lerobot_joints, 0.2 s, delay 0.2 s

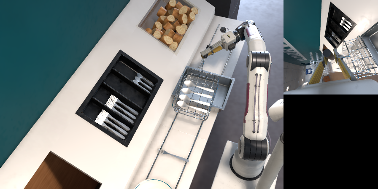R joints 73 45 65 -117 -110 138, 393 -412 374, 66 69 -28, -2 -36 -93, 23. Camera 89 902 1643, 31 -56 -77, -91 -41 -6
{"j1.pos": 72.6, "j2.pos": 44.5, "j3.pos": 65.1, "j4.pos": -116.7, "j5.pos": -109.8, "j6.pos": 137.7, "grip.pos": 16}

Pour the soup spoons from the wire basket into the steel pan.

{"j1.pos": 73.2, "j2.pos": 42.6, "j3.pos": 48.9, "j4.pos": -121.8, "j5.pos": -110.1, "j6.pos": 138.4, "grip.pos": 0}
